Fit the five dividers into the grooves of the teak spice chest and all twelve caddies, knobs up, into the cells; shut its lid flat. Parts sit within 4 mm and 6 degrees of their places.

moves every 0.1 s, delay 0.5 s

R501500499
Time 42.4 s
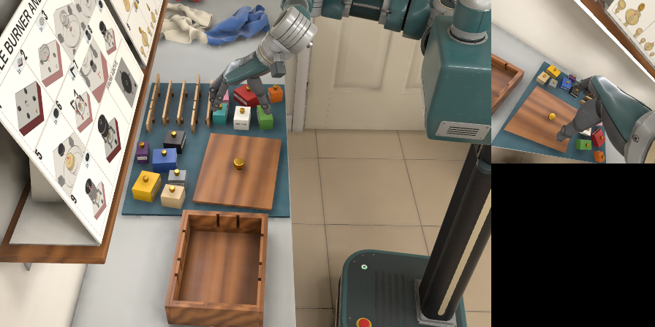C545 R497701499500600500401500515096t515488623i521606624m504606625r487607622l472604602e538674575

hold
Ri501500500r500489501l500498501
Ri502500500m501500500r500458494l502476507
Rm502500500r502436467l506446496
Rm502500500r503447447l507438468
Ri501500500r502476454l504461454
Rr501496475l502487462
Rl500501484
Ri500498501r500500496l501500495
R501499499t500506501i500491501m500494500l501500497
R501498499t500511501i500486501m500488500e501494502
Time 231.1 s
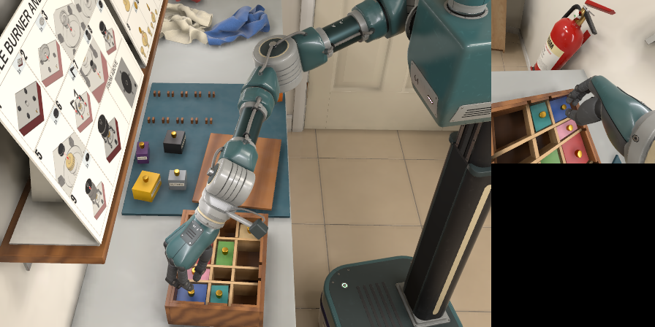C545 R473736414493600498426493433015t515532625i524560625m507564626r490540562l479538557e516678515

R491501559498496501500e506496557
R491502560498496501500
R491501559498496501500r500500501
R492501560498496501500
R492501559498496501500e517490546
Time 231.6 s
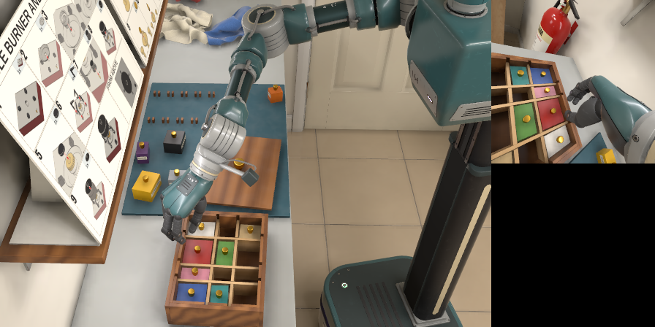C545 R468735444492599494429490430020t515530624i523564625m507564626r491540565l479538559e513677546

R492502559498496501500
R491501559498496501500
R491501559498496501500
R491500559498496501500
R491501559498496501500
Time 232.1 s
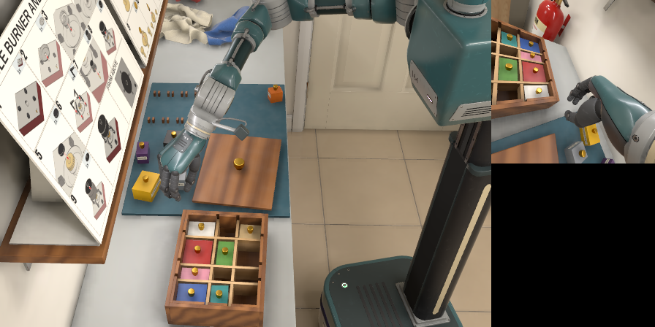C545 R463736471490599490434486426020t515530625i523564625m507564626r491541566l479539559e518675568

R491501558499497501500
R492502555499497501500
R493504550499497501500
R495509538
R497512524499499500500
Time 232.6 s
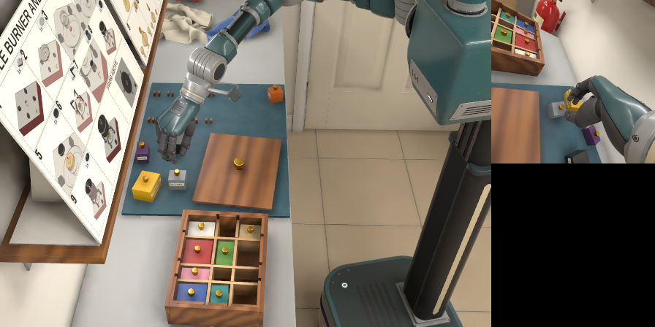C545 R457737504488598485440481422020t515530625i523564625m507564626r491541566l479539559e531671591

R500508510500499500500
R501503503
Re498498499
hold
hold
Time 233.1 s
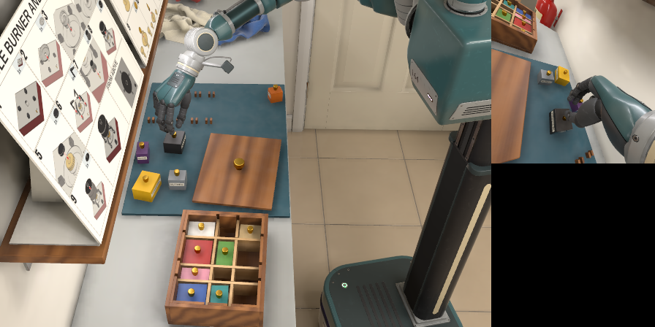C545 R453739529487598483443479421020t515530625i523564625m507564626r491541566l479539559e539676598

hold
hold
hold
R502499498
hold
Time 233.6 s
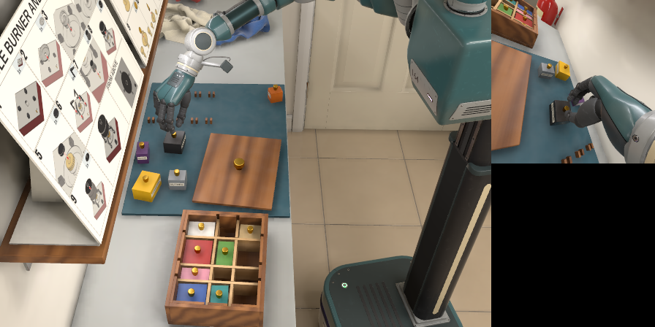C545 R453741531488598483444479420020t515530625i523564625m507564626r491541566l479539559e539675598

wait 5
R501505499t500505500i500495500m500494500
R501510499500499500500
R501513498t500505500i500495500m500494499
R501510498t500505500i500495500m500494499
R501507499t500505500i500495500m500494500
Rt500500499i500495500m500499500
Rt500503499i500499500m499498499
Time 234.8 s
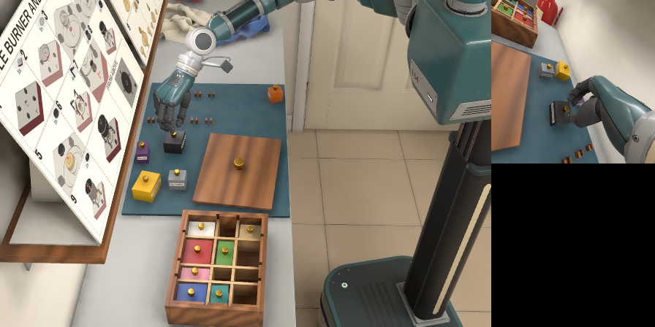C545 R453742531488598483444479420015t515532625i523562625m507562626r491541566l479539559e539677598

Rt501509497i499497498m499495497r500500498l500500499
Rt501515495i499495497m499492496r499500497l500500497
Rt502516495i499493497l501500497
Rt501514495m500492496r500500497
Rr500500497l501501498
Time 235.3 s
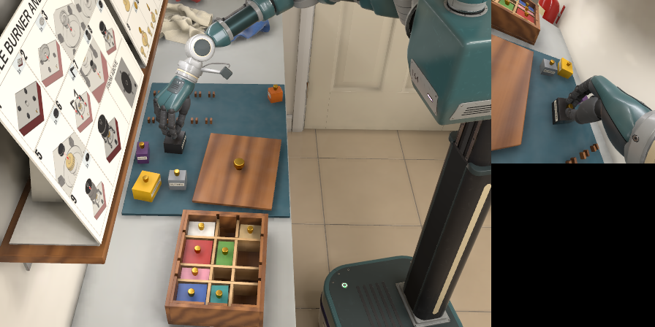C545 R453746530488598482444479420007t515535625i524557626m507557627r491541566l479539559e539678597

Rl501501498
Rm499494498l501499500
Rt501513496
hold
Rm500494497l501499501
hold
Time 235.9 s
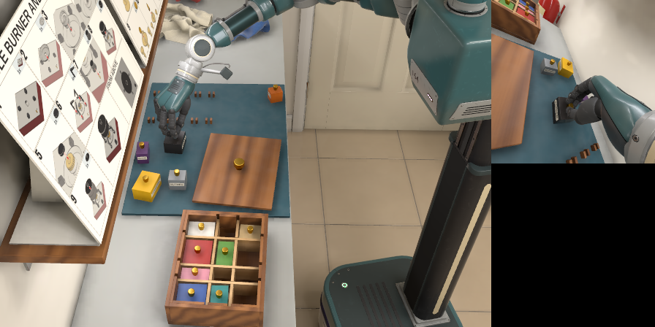C545 R453746531488598483444479420004t515538624i524556625m507557625r490541561l479540555e539678597

Rl501499501
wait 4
R502489497
R504479493
R507468482
R513467470e495480501
R517470457500499500500e490479496
R520477450e487484491
R522486444501499499500
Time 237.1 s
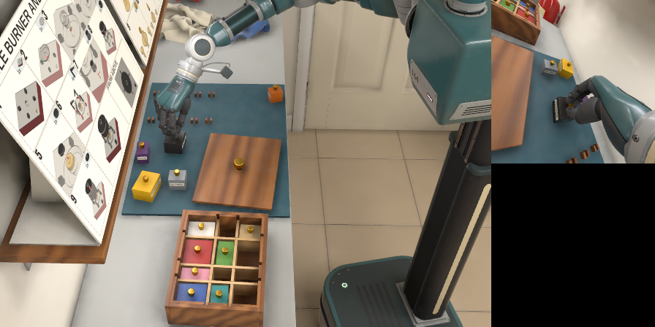C545 R453744530488598483444479420004t515538624i524556625m506557626r490540561l480538557e539678597

R523492443
R524496442
R524496442500499500500
R524495442
R523496442501499500500e480505469
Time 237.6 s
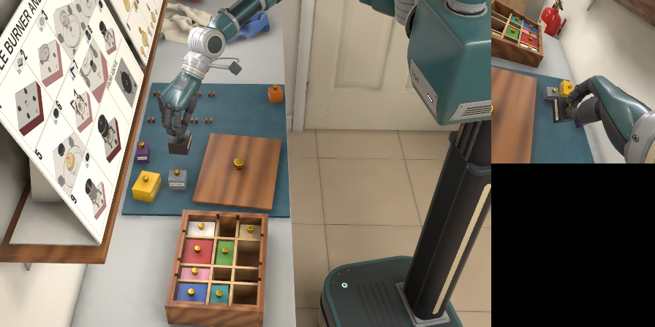C545 R460731512488598483445479419004t515538624i524556625m506557626r490540561l480538557e536669596

R523496443e480506465
R524497442e481508462
R524497442500499500500
R524497443
R522496443501499500500
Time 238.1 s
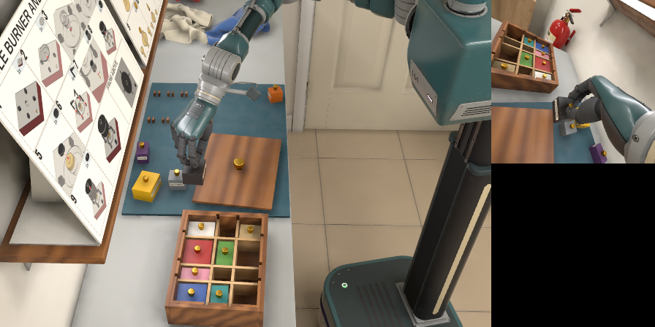C545 R472729480489598484446481418004t515538624i524556625m506557626r490540561l480538557e524669582

R523497443e488507451
R523497442500499500500e490504448
R523497442500499500500
R523497443
R523497444501499500500
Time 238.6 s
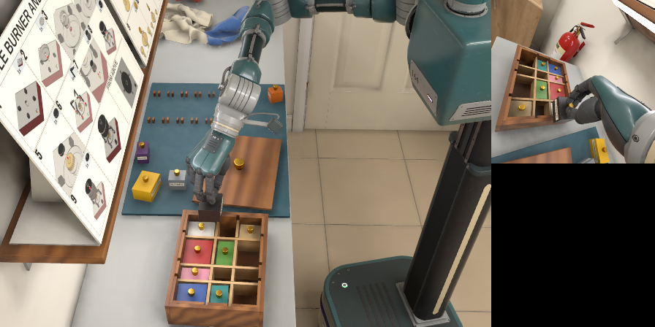C545 R483727452490598485447482417004t515538624i524556625m506557626r490540561l480538557e515674561

R521499448e503502448
R519501454e505501454
R514506467
R510509479
R504507491
